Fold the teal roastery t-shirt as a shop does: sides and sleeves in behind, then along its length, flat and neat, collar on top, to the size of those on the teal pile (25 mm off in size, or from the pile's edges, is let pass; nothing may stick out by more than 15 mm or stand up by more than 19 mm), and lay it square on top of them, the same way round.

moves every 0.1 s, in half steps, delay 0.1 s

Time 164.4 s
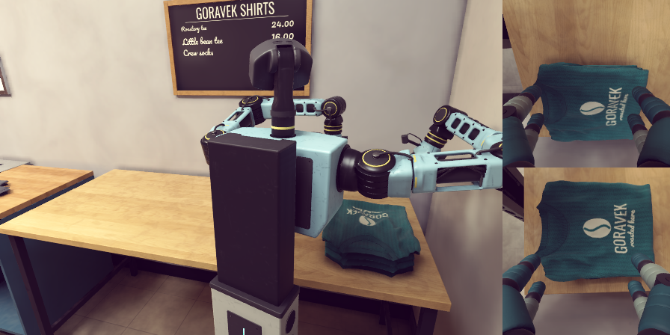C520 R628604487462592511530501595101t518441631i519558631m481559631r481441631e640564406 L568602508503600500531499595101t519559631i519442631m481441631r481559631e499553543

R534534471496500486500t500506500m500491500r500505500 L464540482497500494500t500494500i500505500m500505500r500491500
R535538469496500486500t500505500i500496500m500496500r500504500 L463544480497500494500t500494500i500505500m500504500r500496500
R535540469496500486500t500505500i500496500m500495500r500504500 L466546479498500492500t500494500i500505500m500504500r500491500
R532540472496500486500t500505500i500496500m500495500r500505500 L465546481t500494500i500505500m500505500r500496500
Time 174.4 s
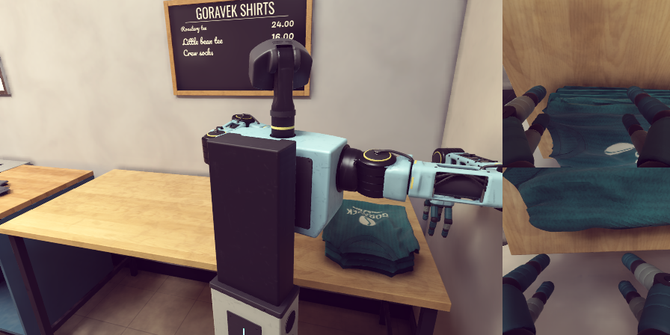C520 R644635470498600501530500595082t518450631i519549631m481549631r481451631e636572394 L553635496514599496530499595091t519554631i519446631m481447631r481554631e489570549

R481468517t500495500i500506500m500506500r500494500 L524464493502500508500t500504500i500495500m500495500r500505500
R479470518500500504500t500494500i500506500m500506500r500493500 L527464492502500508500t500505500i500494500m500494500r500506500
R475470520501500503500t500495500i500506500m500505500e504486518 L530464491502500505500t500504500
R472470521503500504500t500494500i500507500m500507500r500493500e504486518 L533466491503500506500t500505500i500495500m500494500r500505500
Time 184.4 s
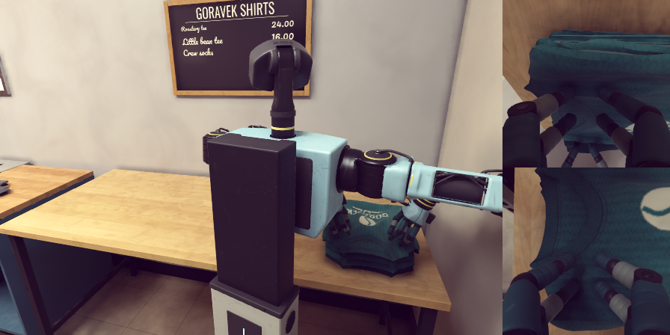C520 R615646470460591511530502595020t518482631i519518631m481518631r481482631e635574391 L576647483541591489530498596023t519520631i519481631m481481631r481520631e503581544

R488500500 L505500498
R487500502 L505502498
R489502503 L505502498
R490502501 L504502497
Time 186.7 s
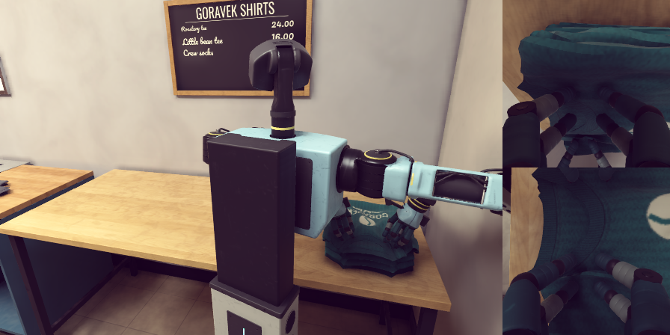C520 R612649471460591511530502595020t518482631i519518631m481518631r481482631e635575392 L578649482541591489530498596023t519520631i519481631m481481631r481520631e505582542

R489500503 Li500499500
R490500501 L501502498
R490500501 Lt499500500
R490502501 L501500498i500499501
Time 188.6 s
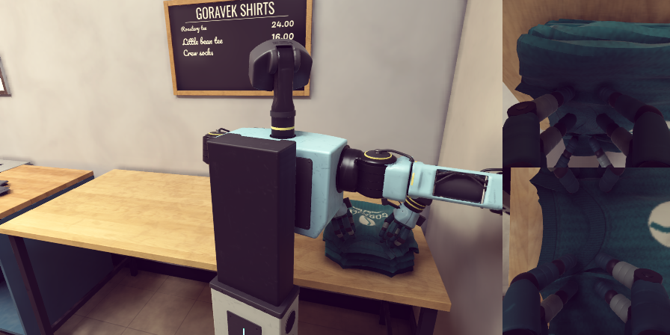C520 R609649472460591511530502595020t518482631i519518631m481518631r481482631e636575393 L579649482541591490530498596024t519520631i519480631m481481631r481520631e506583542

R498488499r500501500 L497490501
R497486501 L497488501i500501500
R497484501 L497486501
R497484501m500499499 L497484498
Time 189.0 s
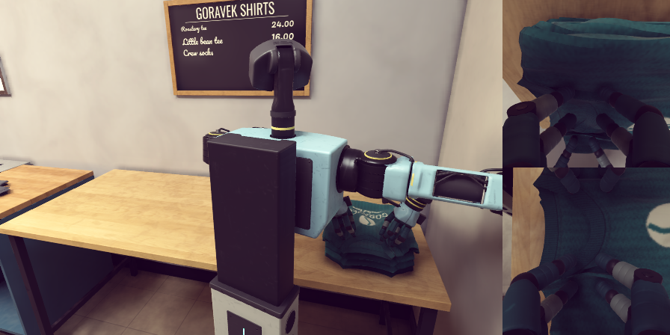C520 R609647471460591511530502595020t518482631i519518631m481520632r481482631e635575393 L579648482541591489530498596025t519520631i519479631m481481631r481520631e505582542

R497482498t500497500i500503500m500502499r500497500 L497482498t500502500i500497500m500496500r500503500
R497482498 L498482499
R497480498t500495500i500506500m500505500r500494500 L498480499t500505500i500494500m500494500r500505500
R498480499 L498480499i500496500m500496500
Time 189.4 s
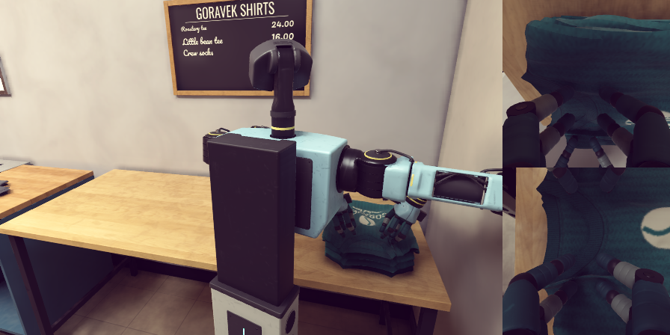C520 R609645472460591511530502595024t518480631i519520631m481521631r481480631e635574392 L579645482541591489529498596027t519522631i519478631m481478631r481522631e505581542

R498480499499500497500t500494500i500506500m500505500r500494500 L497480501501500503500t500506500i500494500m500495500r500506500
R499480502498500495500m500504500 L497478501501500507500i500496500m500496500r500504500
R501478503499500490500t500494500i500506500m500506500r500494500 L497476501502500513500t500505500i500494500m500494500r500506500
R504476505497500489500 L496476503504500514500i500496500
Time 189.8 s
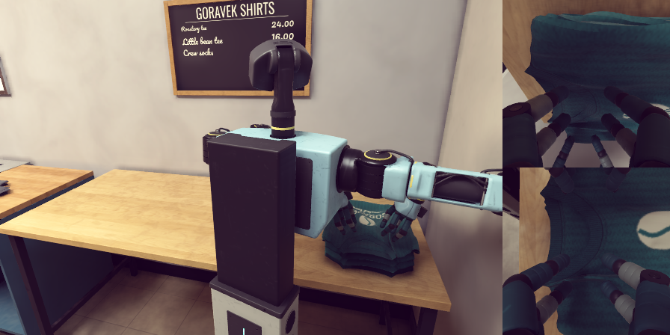C520 R609641472461591511530502595036t518474631i519526631m481526631r481474631e635574391 L579641482539591490529498596039t519528631i519473631m481473631r481527631e506579542

R506476506497500489500t500495500i500506500m500506500r500494500 L496476503504500514500t500505500i500494500m500494500r500506500
R510476508495500488500 L495474504504500514500e517476491
R513476510496500486500t500495500i500506500m500506500r500494500e505492512 L492474507505500516500t500506500i500494500m500494500r500506500e514472492
R517474511498500487500 L492472507505502516500m500496500
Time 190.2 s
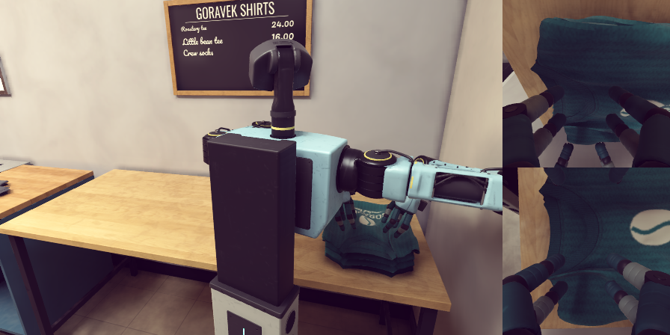C520 R611638472467594509530501595047t518468631i519531631m481531631r481469631e635573392 L579637483531595492530499596050t519533631i519467631m481467631r481533631e508575541

R518474512498500487500t500494500i500506500m500506500r500494500 L491472509503502515500t500506500i500494500m500494500r500506500
R520474513497500489500 L490470510504500514500
R524474515495500488500t500494500i500506500m500506500r500494500 L489470512504500514500t500505500i500494500m500494500r500506500
R525472516497500489500 L489470512503500515500
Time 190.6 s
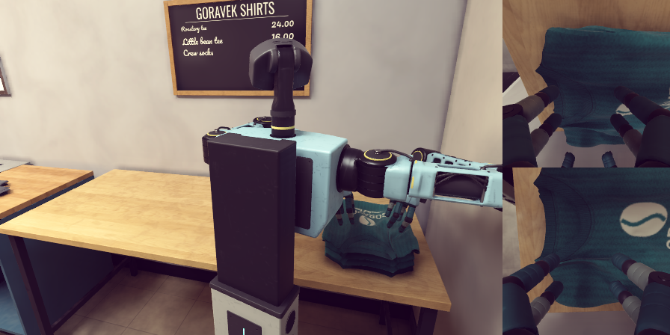C520 R615633475474596507530501595058t518462631i519537631m481537631r481463631e637572395 L578633484522597494530499595062t519539631i519461631m481461631r481539631e510571540

R527472517498500487500t500495500i500506500m500506500r500494500 L489468512505500516500t500505500i500494500m500494500r500506500
R529470518498500487500t500496500 L489466512505500516500
R531472519496500486500t500494500i500506500m500506500r500494500 L486466513506500515500t500506500i500494500m500494500r500506500
R532470520496500486500t500496500 L487466516504500514500
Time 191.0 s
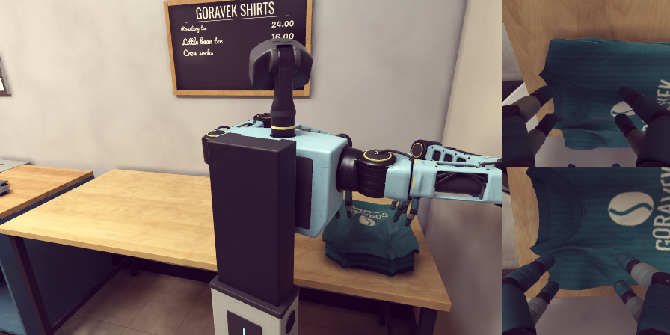C520 R620629478480598505530501595070t518457631i519543631m481543631r481457631e638571399 L576627487513599496530500595073t519545631i519456631m481456631r481544631e511568539

R530472521497500489500t500495500i500506500m500506500r500494500 L487470516504500514500t500506500i500494500m500494500r500506500
R527474517499500490500 L488472514502500513500
R524478515498500492500t500494500i500506500m500506500r500494500 L490476510503500511500t500505500i500494500m500494500r500506500
R519482511499500493500 L491478509502500508500
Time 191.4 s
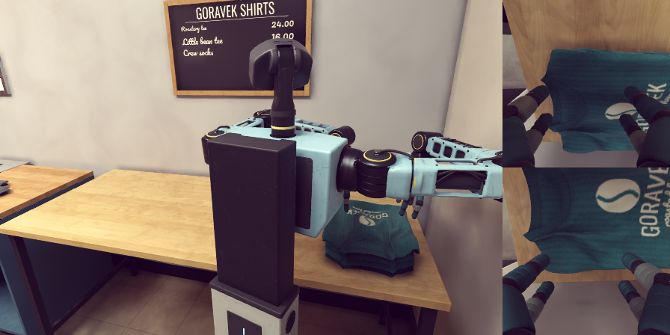C520 R626624481487599503530501595081t518451631i519549631m481549631r481451631e639569403 L574622490505600498530500595085t519551632i519450632m481450631r481550631e512565539

R513486510498500495500t500494500i500506500m500506500r500494500 L492484507503500506500t500505500i500494500m500494500r500506500
R508490507 L494488503r500504500
R503492504499500497500 L495494502501500503500
hold
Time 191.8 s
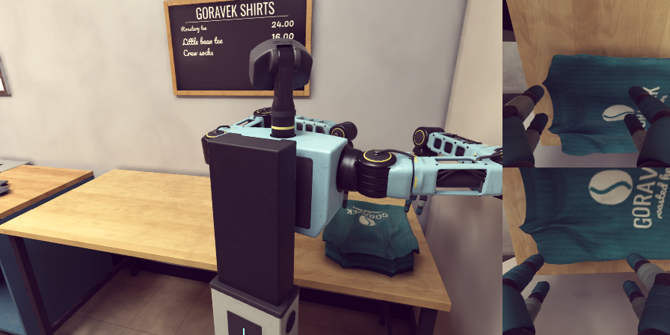C520 R629622483490599502530501595092t518445631i519554632m481554631r481446631e640568405 L573619491501600499530500595095t519556632i519445632m481445631r481555631e512563538

R498498499
hold
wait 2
R499498497t500501500
R500500496t500507501i500491501m500491501r500509501
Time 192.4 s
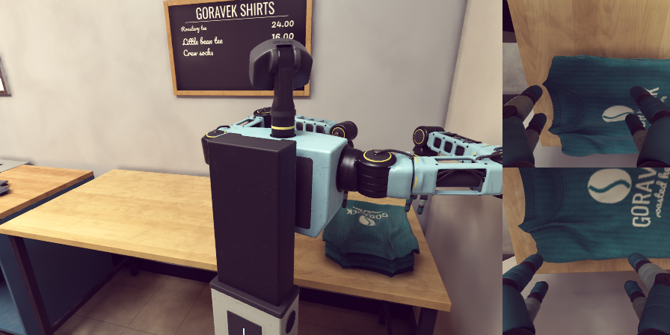C520 R630621483491600502530501595095t518444631i519555632m481555631r481445631e640568406 L573619491500600500530500595098t519557632i519443632m481443631r481557631e512563538

R502502492501500498500t500505500i500497500m500496500r500504500
R504504489t500505500i500497500r500504500
R509506484499500497500t500504499i500498499m500498499r500503499
R511508481t500504500m500497499
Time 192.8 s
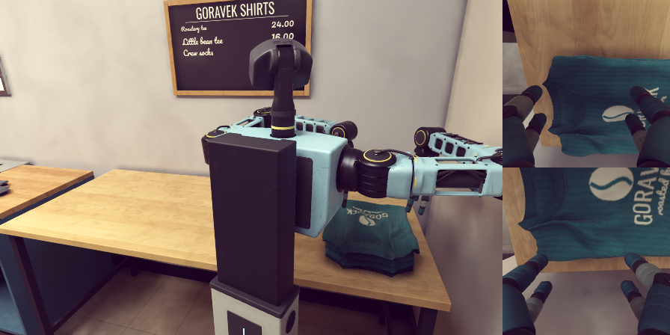C520 R631622482491600503530500595085t518450631i519551632m481551632r481450632e640568404 L573619491500600499530500595098t519557632i519443632m481443631r481557631e512563538

R513512477499500497500t500504500i500497500m500496500r500504500
R514514476499500497500t500506500i500496500m500495500r500505500
R514514476i500496500m500495500r500505500
R513514477499500497500t500505500i500491500m500495500r500505500
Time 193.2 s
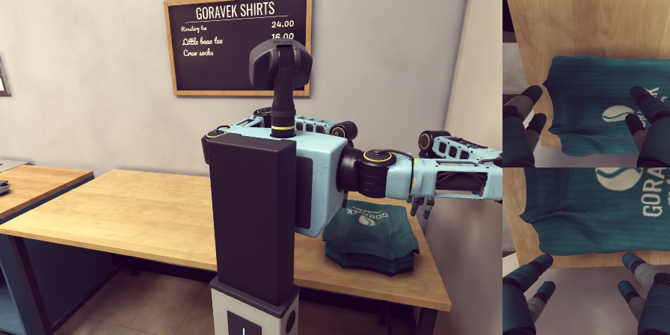C520 R633624478492600502530500595075t518456631i519547631m481546631r481454631e639570401 L573619491500600499530500595098t519557632i519443632m481443631r481557631e512563538

R513516477500500496500t500504500i500496500m500495500r500505500
R510516478498500495500t500505500i500496500m500495500r500505500
R509516480t500504500i500496500m500495500r500505500
R506516481t500505500m500495500r500505500
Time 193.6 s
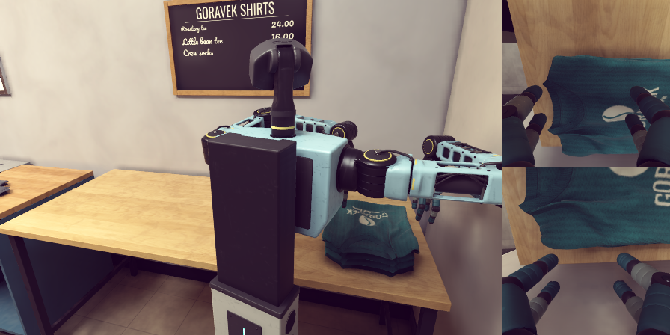C520 R636627474495600502530500595064t518462631i519542631m481541631r481460631e637571397 L573619491500600499530500595098t519557632i519443632m481443631r481557631e512563538

R506518481499500497500t500504500i500496500m500495500r500505500
R503520481t500505500i500496500m500495500r500505500
R503520483500500496500t500504500i500495500m500495500r500505500
R500520484t500505500i500490500m500495500r500505500
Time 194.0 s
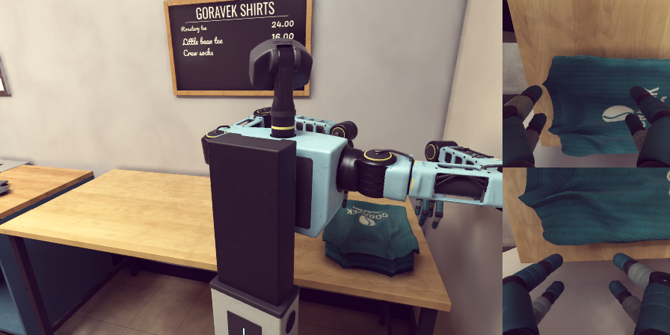C520 R637631471496600501530500595054t518467631i519537631m481535631r481465631e636572394 L573619491500600499530500595098t519557632i519443632m481443631r481557631e512563538

R499518486499500497500t500504500i500495500m500495500r500505500
R497520485499500497500t500505500i500495500m500495500r500505500
R496520486t500504500i500494500m500495500r500505500
R495520488499500497500t500505500m500495500r500505500
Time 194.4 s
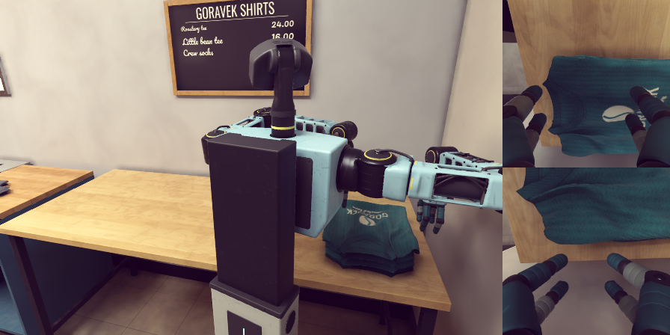C520 R638634468498600501530500595042t518473631i519531632m481530631r481471631e635572392 L573619491500600499530500595098t519557632i519443632m481443631r481557631e512563538

R492520489499500497500t500504500i500494500m500495500r500505500
R492522489t500505500i500494500m500494500r500506500
R492524489499500497500t500504500i500494500m500494500r500506500
R493522492t500505500i500494500m500494500r500506500
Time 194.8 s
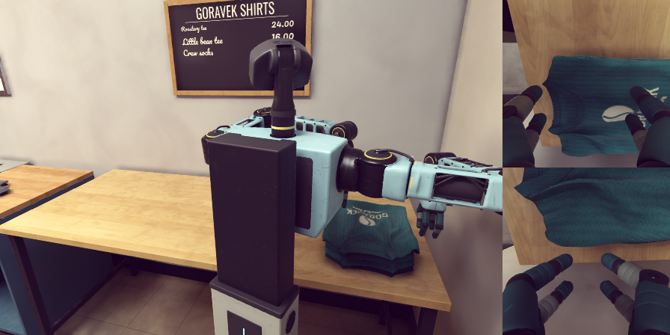C520 R637638467499600501530500595029t518478631i519523632m481524631r481477631e635573391 L573619491500600499530500595098t519557632i519443632m481443631r481557631e512563538

R493518492499500497500t500504500i500494500m500494500r500506500
R494514494t500504499i500493498m500494498r500506498
R496510495t500511496i500482493m500483493r500517493
R497506498t500504499i500493498m500494498r500506498
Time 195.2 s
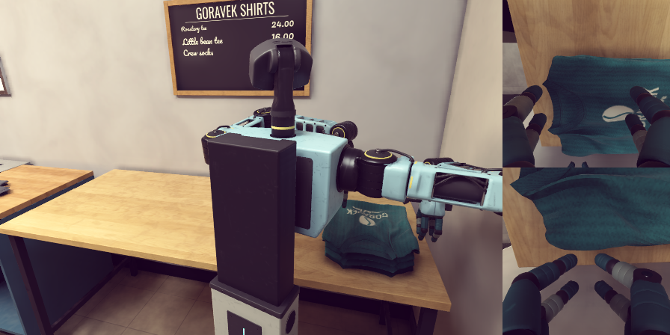C520 R636642465500600500530500595016t518484630i519516631m481517630r481484630e634573390 L573619491500600500530500595098t519557632i519443632m481443631r481557631e512563538

R497502498t500507498i500489496m500489496r500511496
Rt500495502i500509503m500507503r500492503
Ri500509503
Rt500494502
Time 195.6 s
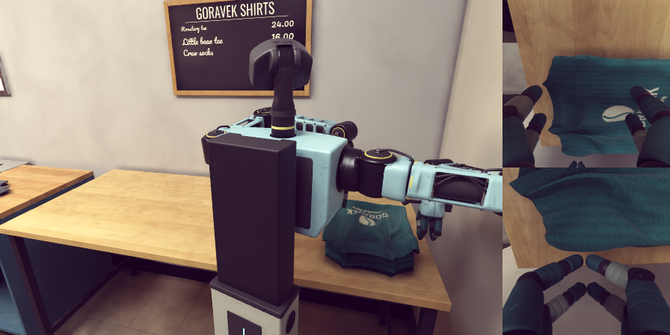C520 R636642465500600500530500595006t518488630i519510629m481510628r481490628e634573390 L573619491500600500530500595098t519557632i519443632m481443631r481557631e512563538

Rm500504502r500496502
Rm500502501r500498501
R497500501
hold
R497504501
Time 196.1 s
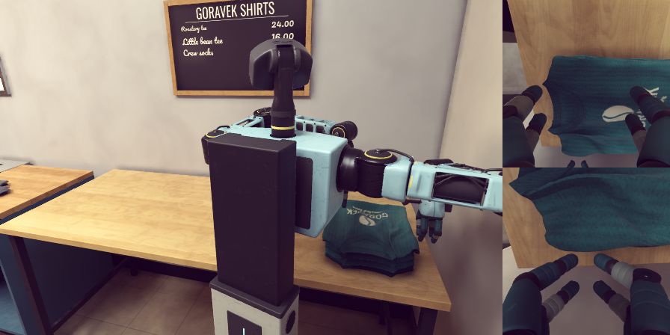C520 R636643465500600500530500595016t518484631i519516631m481516631r481484631e634573390 L573619491500600500530500595098t519557632i519443632m481443631r481557631e512563538

R498506499
R498508499
R498510499
R497510501
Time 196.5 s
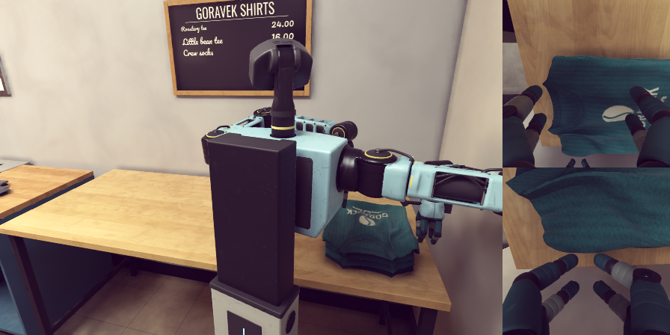C520 R636644465500600500530500595016t518484631i519516631m481516631r481484631e634573390 L573619491500600500530500595098t519557632i519443632m481443631r481557631e512563538

R497510501
R495508502
R493508501
R492508502
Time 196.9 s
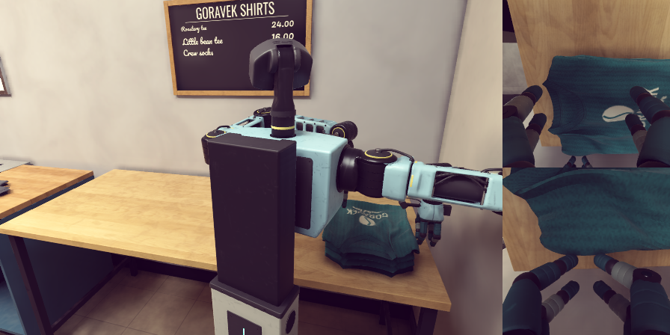C520 R636646466500600500530500595016t518484631i519516631m481516631r481484631e635574391 L573619491500600500530500595098t519557632i519443632m481443631r481557631e512563538

R490508501
R489508503
R487508502
R487508502
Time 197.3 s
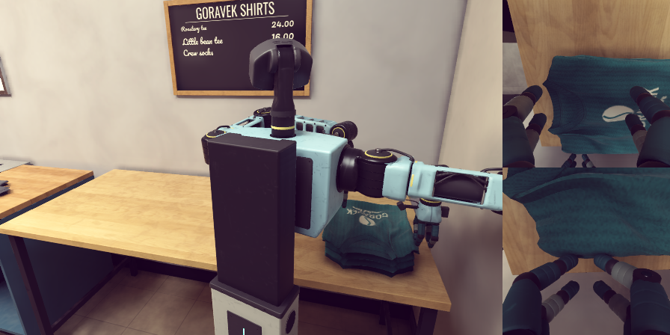C520 R635648466500600500530500595016t518484631i519516631m481516631r481484631e635574392 L573619491500600500530500595098t519557632i519443632m481443631r481557631e512563538

R487506502
R487504502
R487504502
R487502502
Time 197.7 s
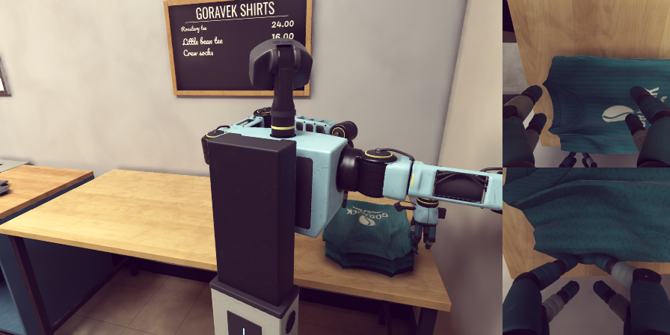C520 R633649467500600500530500595016t518484631i519516631m481516631r481484631e635574393 L573619491500600500530500595098t519557632i519443632m481443631r481557631e512563538

R490502501
R490500501
hold
hold
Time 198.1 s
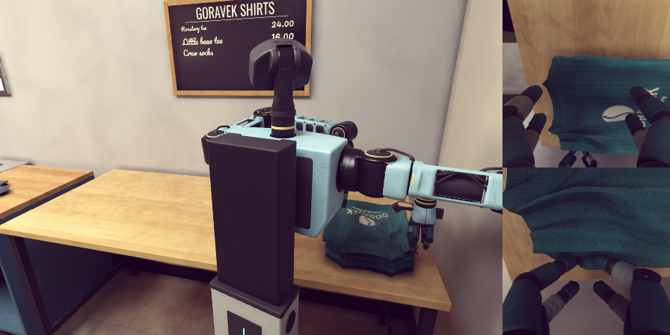C520 R632649467500600500530500595016t518484631i519516631m481516631r481484631e636574393 L573619491500600500530500595098t519557632i519443632m481443631r481557631e512563538

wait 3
R498496499i500501501
R501492498498500499500
R504490497
R508490498t501499501
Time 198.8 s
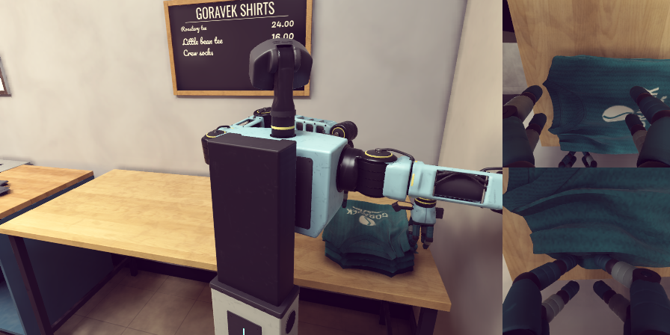C520 R632649467500600500530500595017t518484631i519517631m481516631r481484631e636574393 L573619491500600500530500595098t519557632i519443632m481443631r481557631e512563538

R510490499
R514492499t500501500
R516492500t500501499i500499499
R517494503
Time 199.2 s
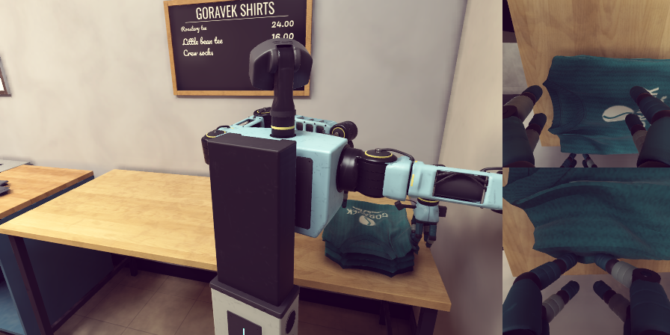C520 R634647467500600499530500595018t519483631i519517632m481516631r481484631e636574393 L573619491500600500530500595098t519557632i519443632m481443631r481557631e512563538

R517496503
R516498504
R514500503
R514500503
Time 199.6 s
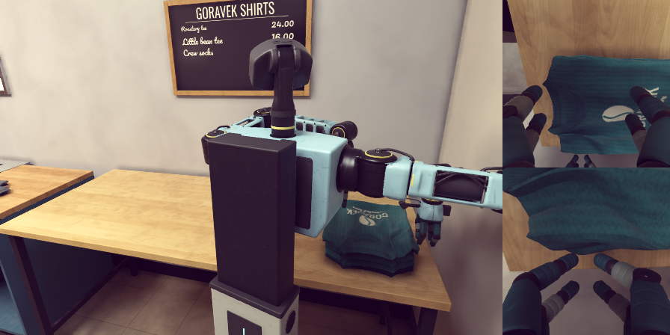C520 R638647467500600499530500595016t519484631i519516631m481516631r481484631e636574393 L573619491500600500530500595098t519557632i519443632m481443631r481557631e512563538

R513500505
R515502506
R515504506
R512504507
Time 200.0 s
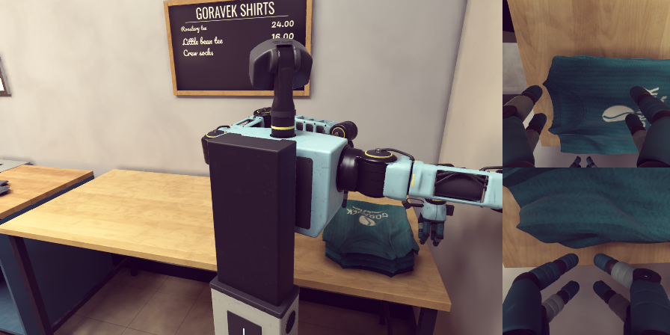C520 R641647468500600499530500595016t519484631i519516631m481516631r481484631e636574394 L573619491500600500530500595098t519557632i519443632m481443631r481557631e512563538

R510504506
R506502506
R505502503
R502500501
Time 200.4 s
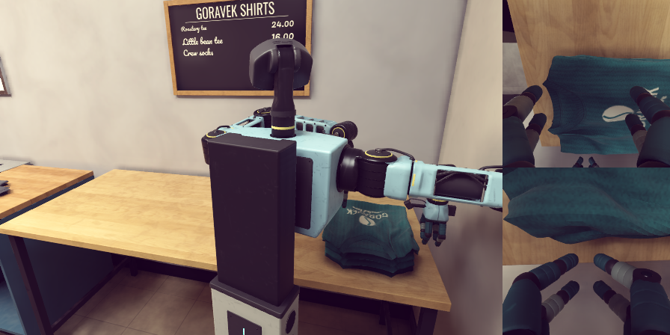C520 R643648469500600499530501595016t519484631i519516631m481516631r481484631e637574396 L573619491500600500530500595098t519557632i519443632m481443631r481557631e512563538

hold
hold
Rt500496500i500504500m500504500r500497500
R497498501
Rt500494500i500506500m500506500r500494500
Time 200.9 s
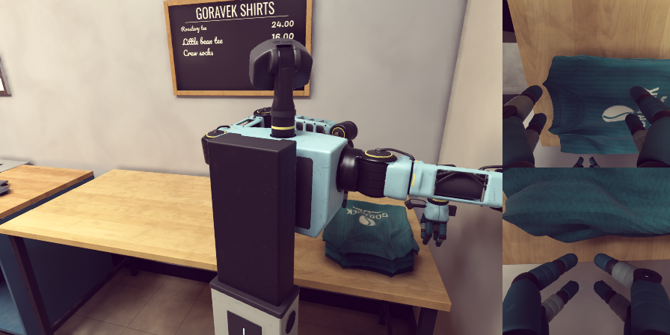C520 R643649470500600499530500595020t519482631i519518631m481518631r481482631e637574396 L573619491500600500530500595098t519557632i519443632m481443631r481557631e512563538

R498500503m500504500
R500502504t500495500i500505500m500505500r500494500
R501504507i500504500
R502504508t500495500i500506500m500505500r500495500
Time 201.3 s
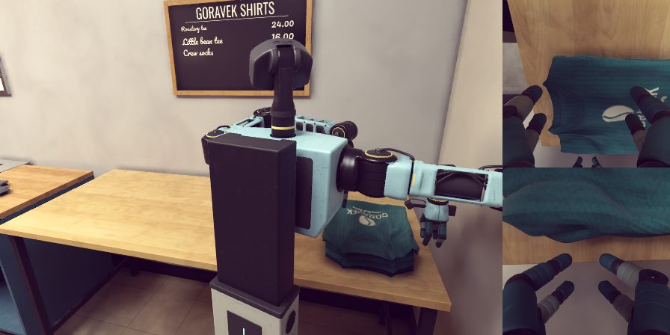C520 R643649470500600499530500595030t519477631i519523631m481523631r481477631e637574397 L573619491500600500530500595098t519557632i519443632m481443631r481557631e512563538

R501504510i500504500m500504500r500496500
R501504510t500495500i500506500m500506500r500495500
R500504509i500504500r500496500
R500504509t500495500i500506500m500506500r500494500
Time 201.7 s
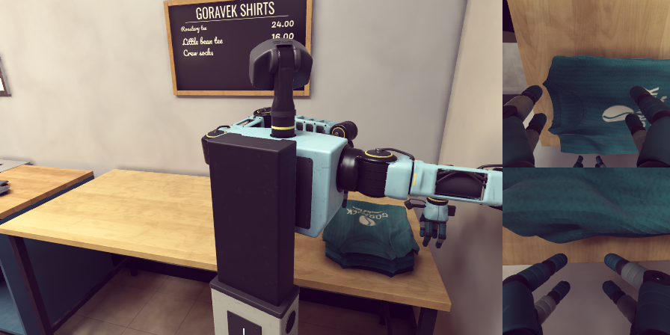C520 R644650472500600499530501595042t519471631i519529631m481529631r481471631e638574399 L573619491500600500530500595098t519557632i519443632m481443631r481557631e512563538

R500502509i500504500
R498502508
R496502507502502501500
R495502504
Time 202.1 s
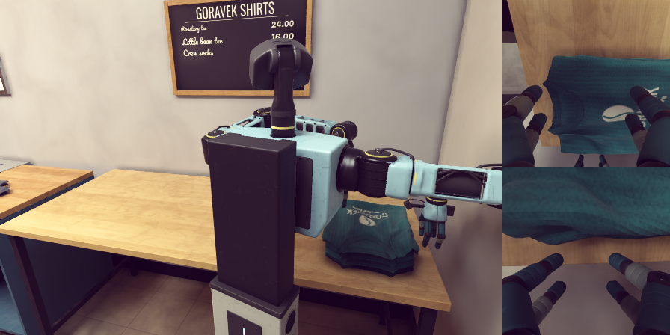C520 R644651474500600499530500595050t519467631i519533631m481533631r481467631e638574400 L573619491500600500530500595098t519557632i519443632m481443631r481557631e512563538

R494502503
R492500502
R489500503
R486500504
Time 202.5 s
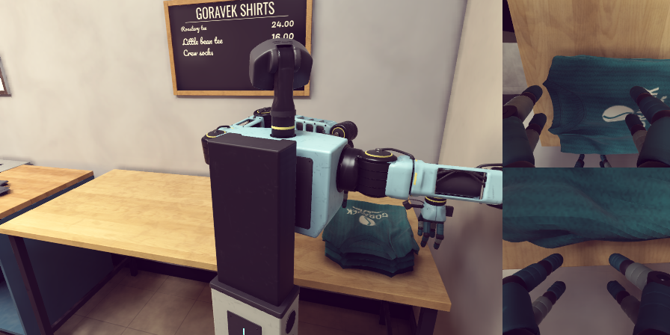C520 R644651474500600500531500595050t519467631i519533631m481533631r481467631e639574401 L573619491500600500530500595098t519557632i519443632m481443631r481557631e512563538

R485500503
R485500503
R485498503
R485498503
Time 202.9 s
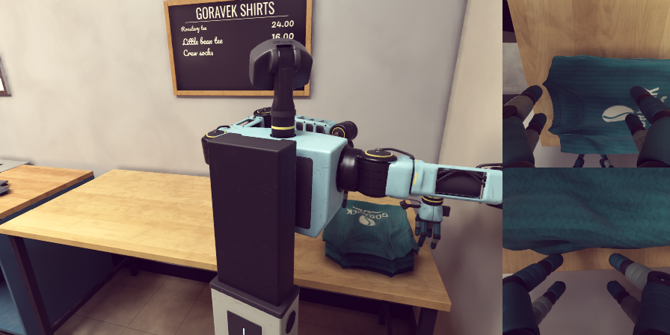C520 R642652475500600500531500595050t519467631i519533631m481533631r481467631e639574402 L573619491500600500530500595098t519557632i519443632m481443631r481557631e512563538

R485498503
R485500503
R482500504
R482498504
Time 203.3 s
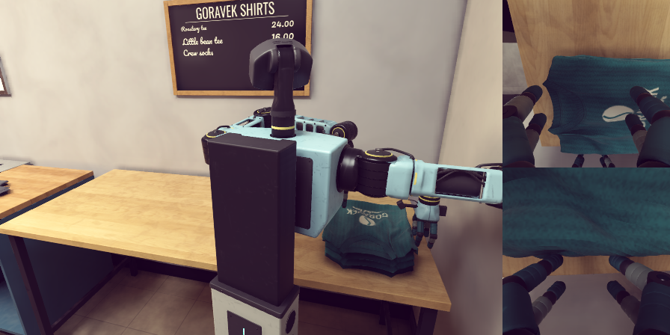C520 R639652476500600500531500595050t519467631i519533631m481533631r481467631e639575402 L573619491500600500530500595098t519557632i519443632m481443631r481557631e512563538

R485498503
R486498501
R487498502
R487498502
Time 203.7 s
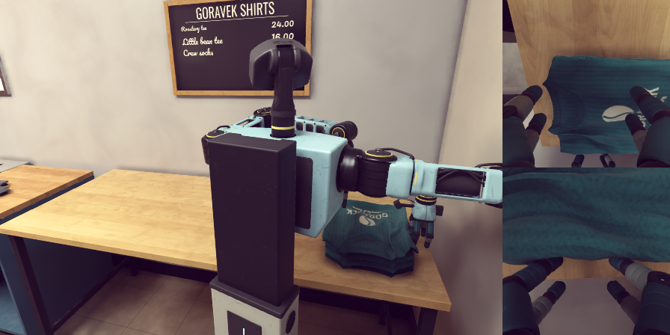C520 R637652476500600500531500595050t519467631i519533631m481533631r481467631e639575403 L573619491500600500530500595098t519557632i519443632m481443631r481557631e512563538

hold
R493498501
hold
hold
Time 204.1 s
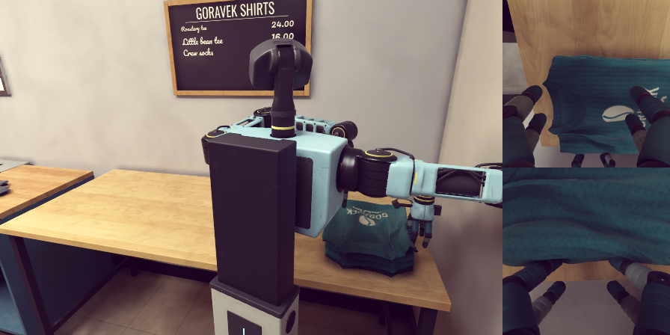C520 R636651477500600500531500595050t519467631i519533631m481533631r481467631e639575403 L573619491500600500530500595098t519557632i519443632m481443631r481557631e512563538

Rt499499501
hold
hold
Ri500501501
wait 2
R499500497t501500499
R502500497
R506498497
R508498498
